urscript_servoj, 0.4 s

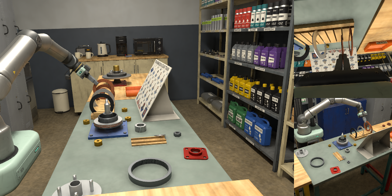R joints -80 56 -1 55 -48 66 99, 320 680 974, 71 2 -71, -1 100 2, 2. Torso joints 498. Base. Camera 474 -727 1247, 10 96 -26, 99 -11 -3
servoj([-1.4036, 0.9802, -0.0249, 0.9663, -0.8336, 1.1559, 1.7323])
rq_move(250)
set_torso([0.498])
set_base([0.000, 0.000, 0.0000])

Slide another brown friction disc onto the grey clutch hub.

servoj([-1.4061, 0.8849, -0.0289, 0.9436, -0.8343, 1.3445, 1.5004])
rq_move(255)
set_base([0.000, 0.000, 0.0001])
